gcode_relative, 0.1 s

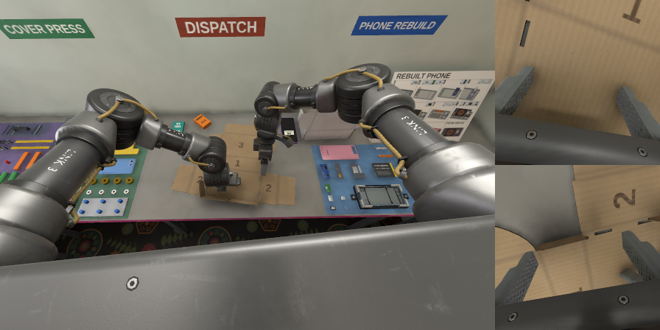R 505 -111 60, -19 3 -98, -96 18 19, 100. L 452 50 17, 32 -4 -95, -13 -99 0, 98. Base. Head -6 60. Camera 115 -6 732, 50 -5 -87, -10 -100 0

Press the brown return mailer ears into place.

T1 G91 G1 X-1.5 Y-0.3 Z-1.2 A0.0 B0.1 C-0.4 S99.5
T2 G91 G1 X0.0 Y0.0 Z-2.1 A0.0 B0.0 C0.0 S98.2
